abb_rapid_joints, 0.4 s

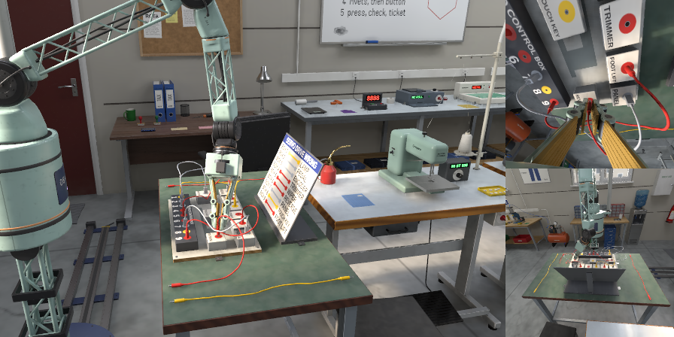R joints 0 61 113 120 -33 -10, 656 -158 890, -18 -47 -87, 94 -35 0, 10. Torso joints 346. Base. Camera 489 -1459 1556, 20 92 -34, 98 -21 0
MoveAbsJ [0.0,61.4,112.6,119.6,-32.6,-10.5], vmax, fine, tool0;
g_MoveTo 9.8;
Set_torso [346.1];
Set_base [0.0,0.0,0.0];

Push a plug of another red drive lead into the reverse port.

MoveAbsJ [0.0,61.8,112.5,119.0,-32.2,-9.9], vmax, fine, tool0;
g_MoveTo 6.0;
Set_base [-0.1,0.1,0.0];
